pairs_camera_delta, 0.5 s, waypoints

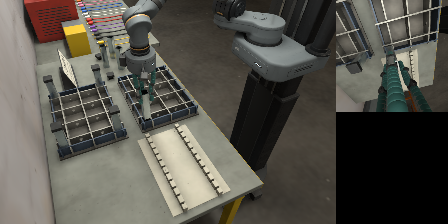R -87 -56 944, 1 71 70, 60 -57 57, 36. Base. Camera 783, 0 -72 -70

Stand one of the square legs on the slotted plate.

position x=+0 y=+5 z=+5 grip=-36 | base forward=+0 left=+0 turn_left=+0.0
